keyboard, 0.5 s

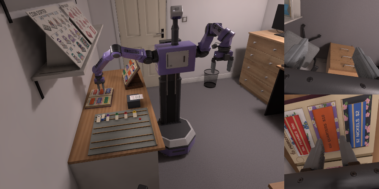R -469 819 1552, 0 100 0, 100 0 6, 34. L 460 473 1043, 0 100 0, 99 0 13, 94. Base. Camera 884, -4 51 86, 100 8 0

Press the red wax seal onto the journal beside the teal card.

R> d53 r8 s103
